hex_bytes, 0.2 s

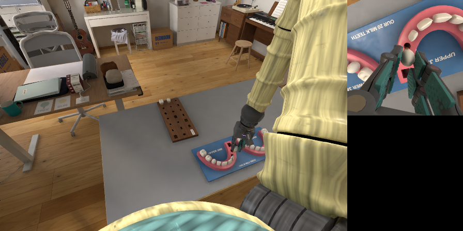R 321 695 480, -1 100 0, -96 -1 29, 20. Base. Head -30 45. Camera 810, 0 71 71, 100 0 0

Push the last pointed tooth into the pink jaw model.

80281393A80981C801FFF800800800800800
